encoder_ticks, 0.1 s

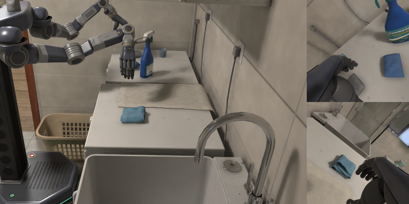R joints -41 82 41 33 -98 -113 87, 591 -91 138, 1 -26 -97, 2 -97 26, 60, tips 15 9 124, 21 84 125, 4 84 125, -12 84 122, -27 86 109. L joints 68 77 -45 83 65 -94 1, 515 447 178, 0 0 -100, -100 0 0, 96, tips 15 12 123, 21 -106 124, 4 -106 125, -13 -107 122, -28 -104 102. Torso joints 499. Camera 620 -1495 744, 6 88 -47, 100 -4 5
1586,2977,2514,2423,937,759,3042,60,15,9,124,21,84,125,4,84,125,-12,84,122,-27,86,109,2817,2920,1531,2996,2790,983,2058,96,15,12,123,21,-106,124,4,-106,125,-13,-107,122,-28,-104,102,499

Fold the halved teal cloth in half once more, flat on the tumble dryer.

done
